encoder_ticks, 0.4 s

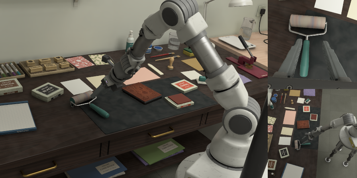R joints -16 38 -26 113 120 13 71, 607 -58 79, 60 -8 -79, -13 -99 0, 46. Torso joints 351. Camera -195 963 791, 47 -75 -46, -81 -58 12
1865,2476,1750,3338,3409,2194,2861,46,351

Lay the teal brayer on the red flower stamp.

1789,2578,1679,3327,3541,2265,2802,46,351
